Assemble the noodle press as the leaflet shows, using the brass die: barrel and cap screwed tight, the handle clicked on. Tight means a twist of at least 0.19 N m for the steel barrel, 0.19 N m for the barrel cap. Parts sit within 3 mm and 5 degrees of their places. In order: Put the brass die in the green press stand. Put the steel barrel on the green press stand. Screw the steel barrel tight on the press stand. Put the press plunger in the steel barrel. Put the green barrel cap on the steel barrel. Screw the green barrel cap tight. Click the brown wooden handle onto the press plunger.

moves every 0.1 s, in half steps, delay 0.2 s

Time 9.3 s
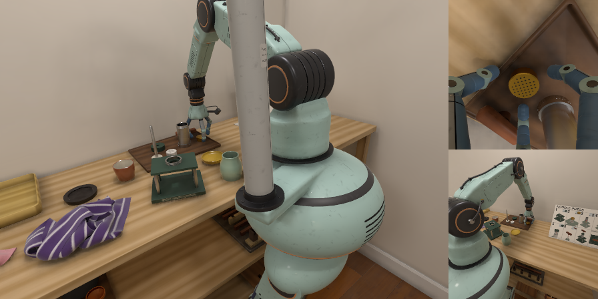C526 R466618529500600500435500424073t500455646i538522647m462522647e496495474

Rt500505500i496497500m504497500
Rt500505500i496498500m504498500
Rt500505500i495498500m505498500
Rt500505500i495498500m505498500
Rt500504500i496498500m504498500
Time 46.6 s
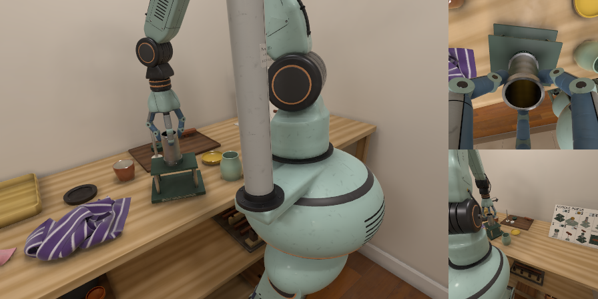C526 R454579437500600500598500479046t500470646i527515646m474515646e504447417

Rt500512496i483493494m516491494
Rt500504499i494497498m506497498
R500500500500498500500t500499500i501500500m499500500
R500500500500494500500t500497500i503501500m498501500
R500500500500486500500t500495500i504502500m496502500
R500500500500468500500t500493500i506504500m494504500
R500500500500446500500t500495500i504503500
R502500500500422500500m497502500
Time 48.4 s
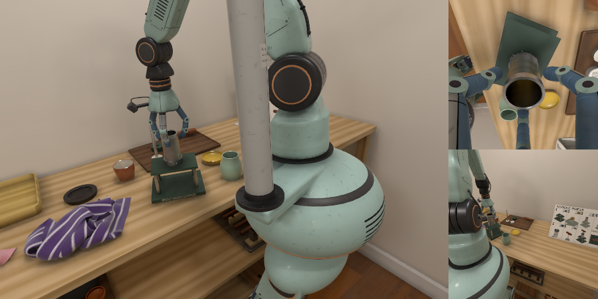C526 R454579437500600500488500599063t500461646i534520647m466519647e504447417

R500500500500394500500
R500500500502394500500
R500500500502394500500
R500500500500396498500
R500500502500396498500
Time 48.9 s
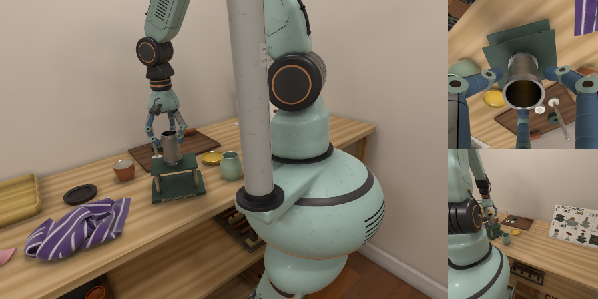C526 R454579437500600500410500543063t500461646i534520647m466519647e504447417

R500500500500394500500
R500500500500394500500
R500500500502396500500
R500500500502394500500
R500500500502394498500
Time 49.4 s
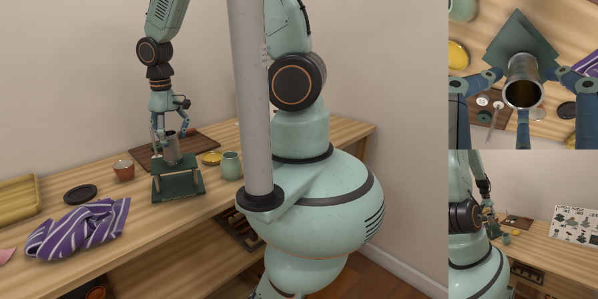C526 R454579437500600499414500448063t500461646i534520647m466519647e504447417

R500500500500400498500
R500500500500440500500
R500500500
R500500500500498500500
hold
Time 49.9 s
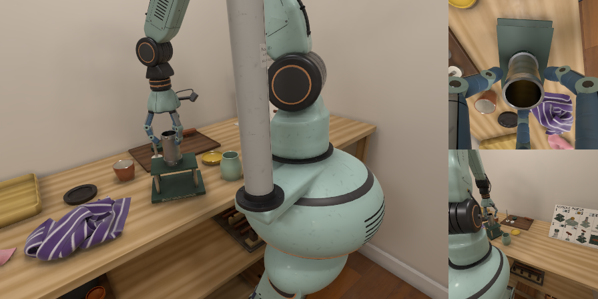C526 R454579437500600500475500403063t500461646i534520647m466519647e504447417

hold
Rt500505500i496497500m505498500
hold
R500500500500502500500t500505500i495497500m505497500
R500500500500504500500t500504500i495498500m504497500
R500500500500508500500t500504500i495498500m504497500
R500500500500516500500t500504500i495498500m505497500
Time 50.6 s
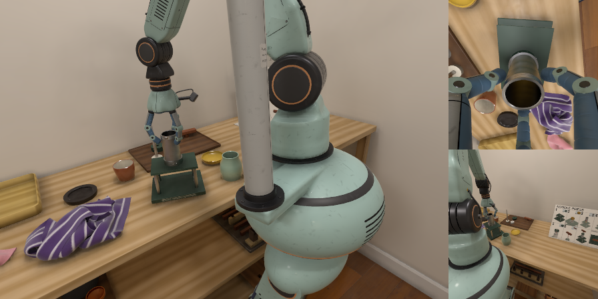C526 R454579437500600500474500403053t500466646i530517647m470517647e504447417

R500500500500534500500t500503499i495497498m505497498
R500500500500556500500t500509497i487493495m513492495
R500500500500578500500t500516494i480488491m520488491
R500500500500592500500t500516494i479488491m520487491
R500500500500598502500
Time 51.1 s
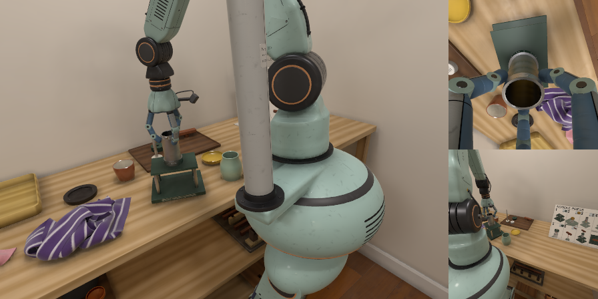C526 R454579437500600500450500414047t500468646i528516647m473516647e504447417

R500500500498600502500i479489491m519488491
R500500500498600500500
R500500500500600500500
R500500500500598500500
R500500500500600502500
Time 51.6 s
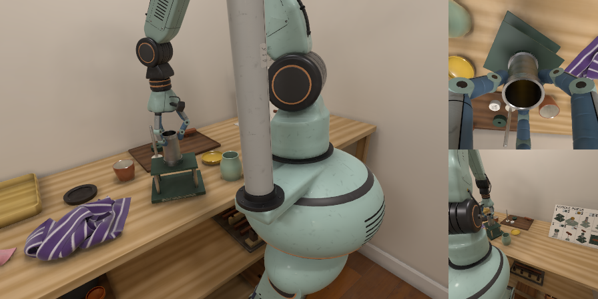C526 R454579437500600500401500487046t500469646i527515646m474515646e503447417

R500500500500600502500
R500500500500598500500
R500500500498600500500
R500500500500598502500
R500500500500598502500
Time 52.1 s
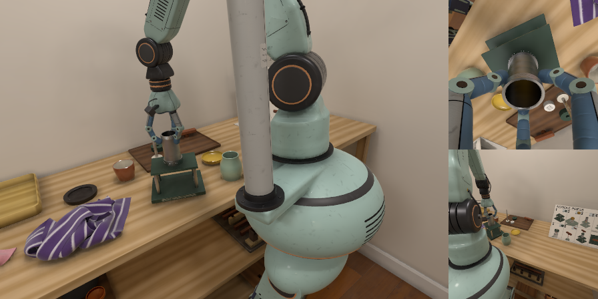C526 R454579437500600500431500572046t500469646i527515646m474515646e503447417

R500500500500600500500
R500500500500600500500
R500500500500600502500
R500500500500600502500
R500500500500598500500
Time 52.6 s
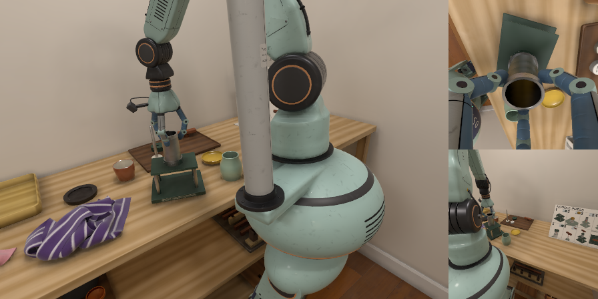C526 R454579437501600500516500599046t500469646i527515646m474515646e503447417

R500500500500592500500
R498500500500582500500m516486492
R500500500500564500500i477493491m515483492
R500498500500546500500i476497491m513479492
R500498500500528500500i475499491m512478491
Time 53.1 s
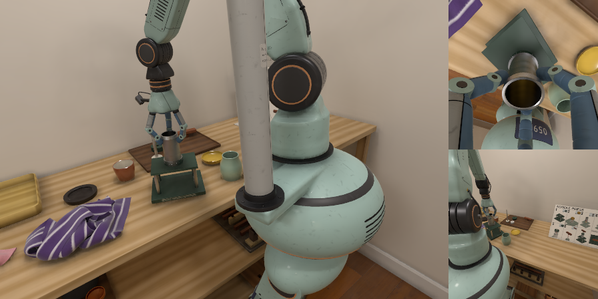C526 R454579437500600500586500551046t500469646i529510646m477520646e503447417

Ri475500491m511475491
Ri475501491m510474491
Ri474502492m509473491
Rt500512496i481498494m510480493
Rt500504499i493500499m503494499
R500496498t500499500i501500500m499501500
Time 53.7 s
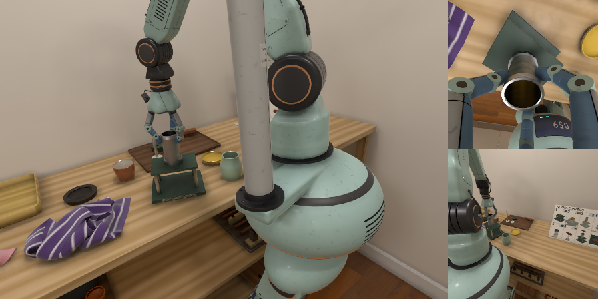C526 R454579437500600500594500533046t500469646i529509646m478521646e503447417

Rt500497500i503502500m497501500
R500496500t500495500i504503500m496502500
R500496500t500490500i507508500m489502500
Rt500493500i505509500m489499500
Ri502507500m492498500
Rm496497500
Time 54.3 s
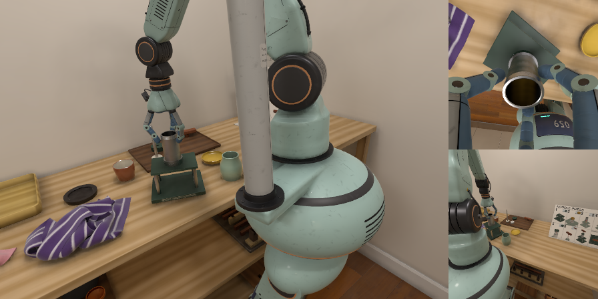C526 R454578437500600500595500531058t500462646i534513646m473524646e504447417

R500498500i499502500
R499480504500498500500
R495460509500492500500
R482450532500476500500
R468452556500458500500
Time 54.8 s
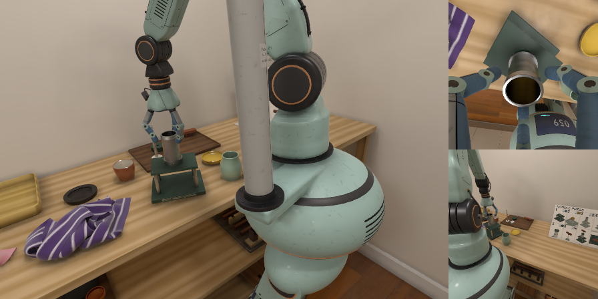C526 R454576437500600500595500532067t500458646i536520646m465521646e505447417

R456468577500442500500
R448486588500430500500
R445502594502422500500
R445510596502418500500
R445516594502420500500
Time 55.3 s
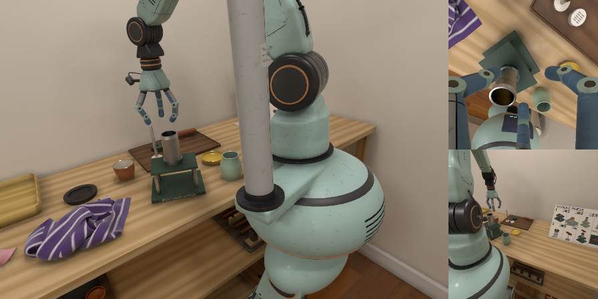C526 R445566453500600499573501569067t500458646i536521646m464521646e503448421

R446520592502426500500
R451522584502436500500
R456524573502450500500
R469526554502470500500
R479524536502486502500
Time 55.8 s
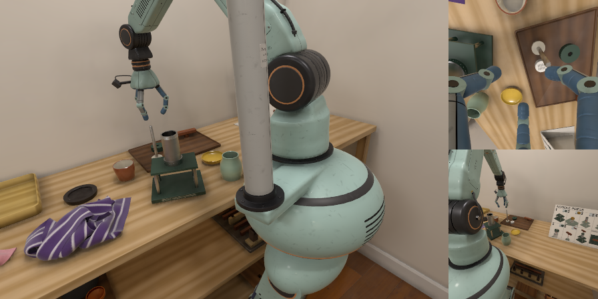C526 R430571478500600499511501599067t500458646i536521646m464521646e490461436

R490514517
hold
hold
hold
hold
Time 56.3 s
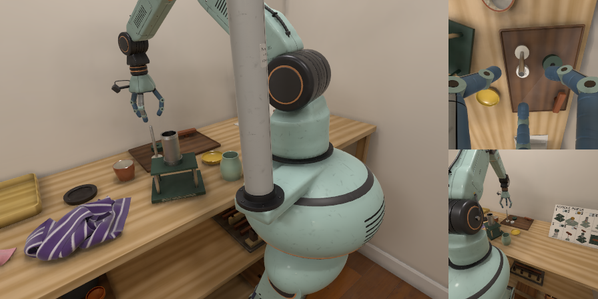C526 R424575486500600499496501600067t500458646i536521646m464521646e484469442

hold
R502526498t500511500i491494500m509494500
R504550497t500503500i495497500m504497500
R502564498t500503500i497498500
R500568500t500504500i496498500m504498500
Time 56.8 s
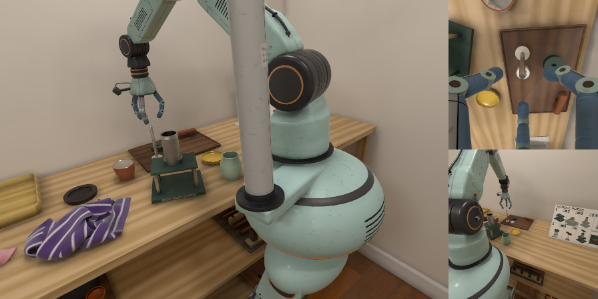C526 R425579486500600500496500600057t500464646i532518647m468518646e484469442

R500560500t500504500
R500548500t500504500
R500528498t500504499i495497499m505498499
Rt500510497i488493496m512494496
Rt500502499i497498499m503498499
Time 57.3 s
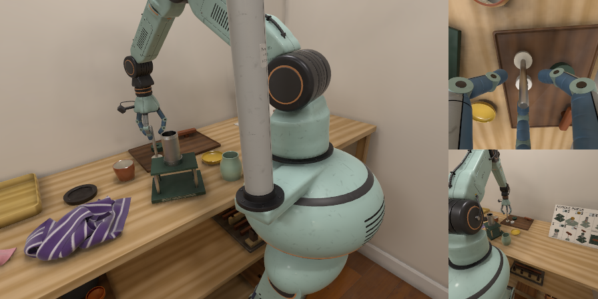C526 R425594486500600500496500600047t500468646i527515646m473515646e479476446

Rt500498501i503502501m497501501
Rt500500502i500500502m499500502
Rt500501502i499499502
Rt500503501i497498501m503499501
Rt500505500i496498500m503498501
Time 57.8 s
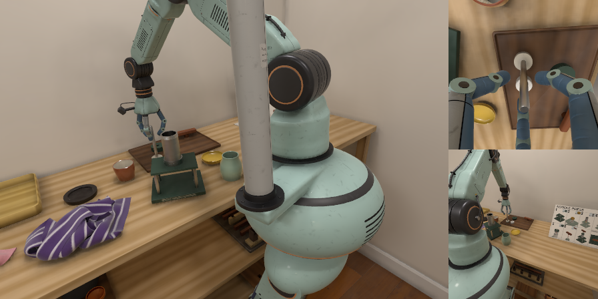C526 R425595486500600500496500600038t500472646i522513646m477513646e479477446

Rt500506500i495497500m503498501
Rt500505500i495497500m504497500
Rt500505500i495497500m505497500
Rt500505500i495497500m505497500
Rt500505500i495497500m505497500
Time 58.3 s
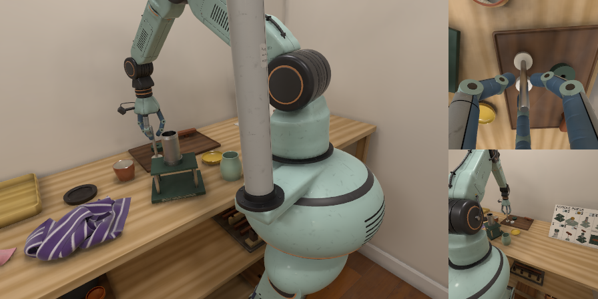C526 R425595486500600500496500600025t500479647i516509647m482510647e479477446

Rt500505500i495497500m505497500
Rt500505500i495497500m505497500
Rt500505500i495497500m506497500
Rt500505500i499500499m501500499
Rt500503498i494497496m506497496
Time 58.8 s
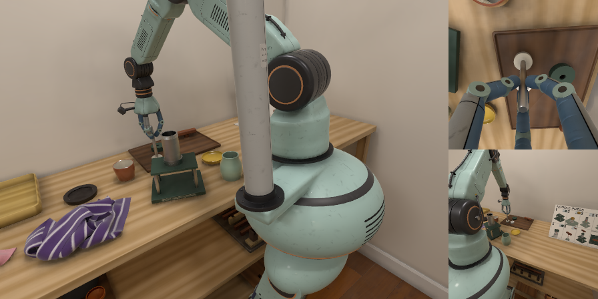C526 R425595486500600500496500600010t500487647i511506648m488506648e479477446

Rt500508495i486492491m513492492
Rt500513492i480488487m520488487
Rt500514492i480488487m521489487
Ri480489487
hold
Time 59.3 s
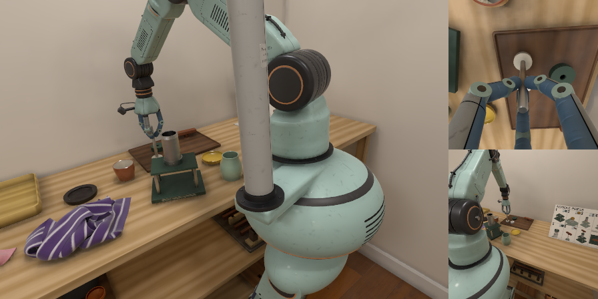C526 R425595486500600500496500600007t500489646i509505647m489505647e479477446

R500496500
R502492500
R502482498
R505470493
R508452483500492500500
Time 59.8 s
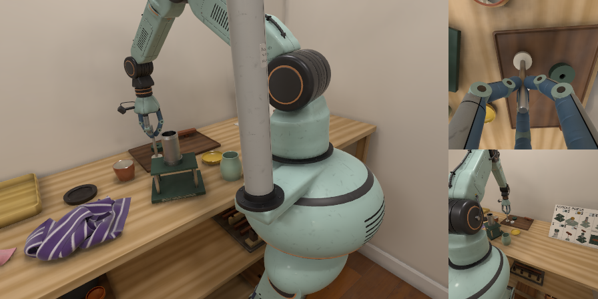C526 R425594486500600500496500600006t500489646i509505647m489505647e479476446

R513440478500486498500
R515442476500484498500
R513454478500486500500
R508472487500492500500
hold
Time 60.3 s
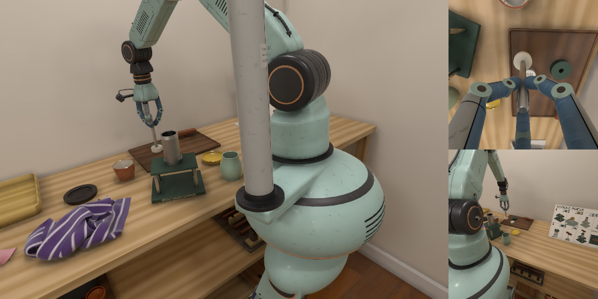C526 R428581481500600500486500599006t500489646i509505647m489506647e485468440

hold
hold
R506482489498494500500
R514460474498488500500
R524440459500482500500
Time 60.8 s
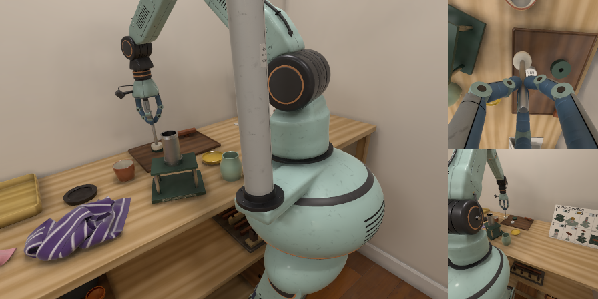C526 R429578479500600500483500599006t500489646i509505647m489506647e487465438

R531428450500472500500
R534420442500464500500
R536416438500460498500
R539410437500456498500
R539412435498454498500
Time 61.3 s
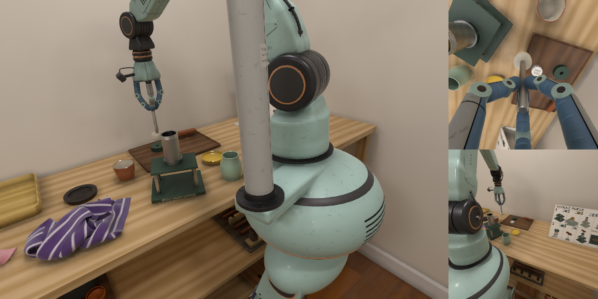C526 R436560467499600500460500592006t500489646i509505647m489506647e497453428

R542420429498456498500
R544434423498460498500t500514492i480491487
R547464419498466498500
R544498423498472500500
R532520444498482500500
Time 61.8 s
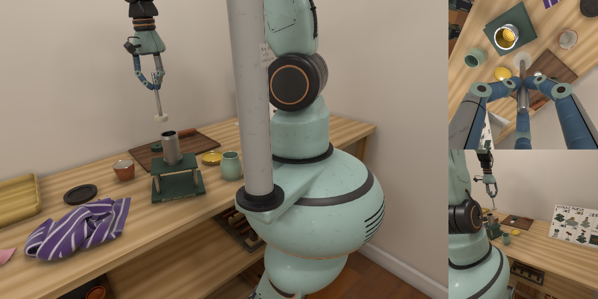C526 R448540448500600501427499569006t500489646i509505647m489506647e517442413

R519528466498492498500
R508520483
hold
R500500500498500500500
hold
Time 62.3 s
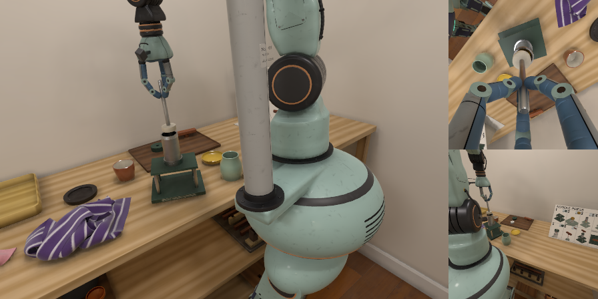C526 R454544437500600500420500560006t500489646i509505647m489506647e525440408

hold
R498504498503500504500
R499508496505500507500
R501510496
R500514498502500500500
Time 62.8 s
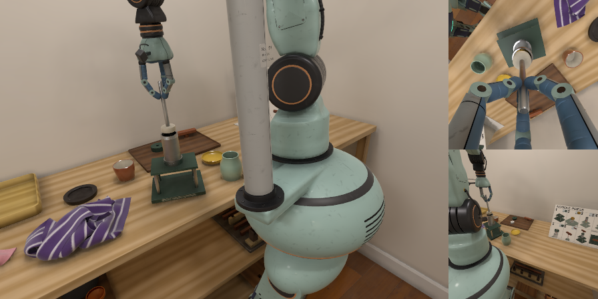C526 R454545437498600501420498560006t500489646i509505647m489506647e525440408

R498522500
R500530502
R500548500
R500560500
R500562500
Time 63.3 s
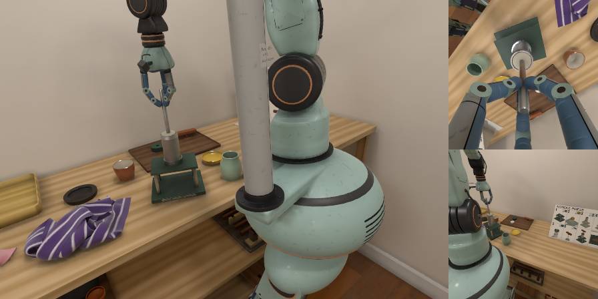C526 R454551436498600502420497560006t500489646i509505647m489506647e523440408

R500554500
R500540500
R500524500
R500510498
hold
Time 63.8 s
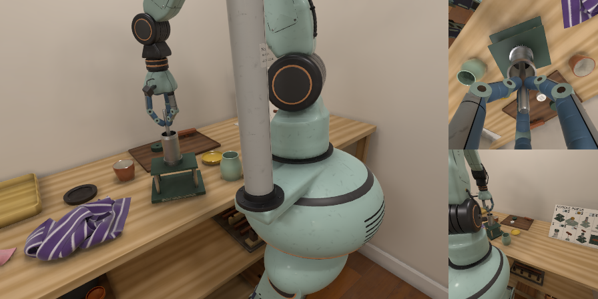C526 R454566436498600502420497560006t500489646i509505647m489506647e514443412

R502500500t500513493i481489487m521491487
hold
hold
hold
Rt500507496i490495494m511495494
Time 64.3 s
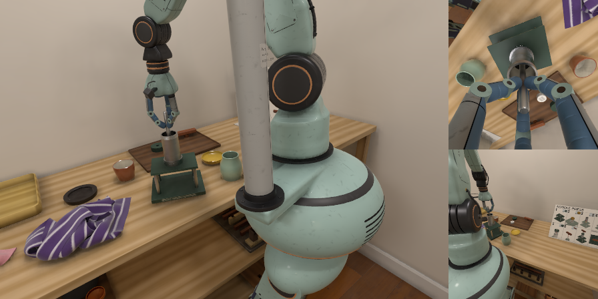C526 R454567436498600502420497560007t500489646i509505647m489506647e513443412

R500498500t500501500i499500500m501500500
R500496500t500498500i502501500m498501500
R500494500t500496500i503502500m497502500
Rt500489500i510506499m492505499
Rt500482500i516509499m485509499
Rt500486501i513508500m488507500
Rt500493500
Rt500499500i502501500m499501500
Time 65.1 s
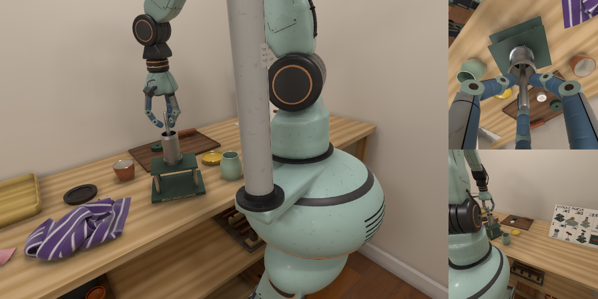C526 R454566436498600502420497560028t500477646i518511646m481511647e514443412

R498486502t500489500i510506500m490506500
R497466504t500480500i517510500m483510500
R491462523500492500500
R479474552500480500500
R468504574500470500500
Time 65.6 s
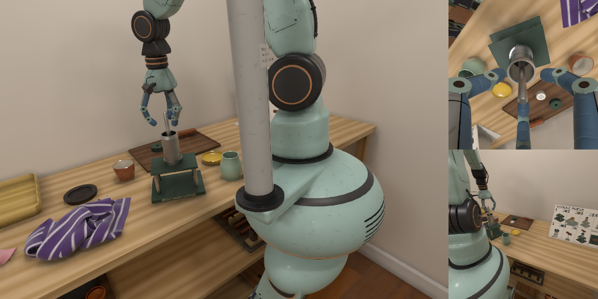C526 R454562437498600502420497560062t500460647i533519647m467519647e516442411

R460534586500460498500
R460554588500454498500
R462560586500450500500
R462562586502446500500
R462562586502444498500
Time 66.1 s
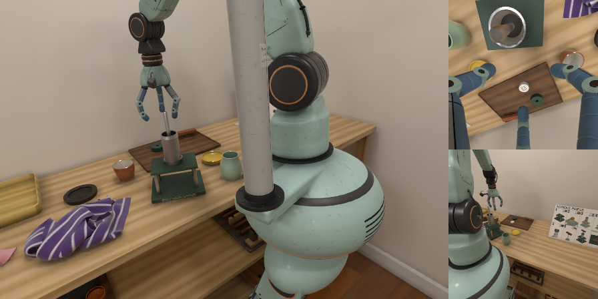C526 R445566456498600500406498533083t500451647i542525647m457525647e505448422

R462562588502442498500
R462562588502442500500
R462562588502442500500
R462562586502444500500
R460562586502446500500
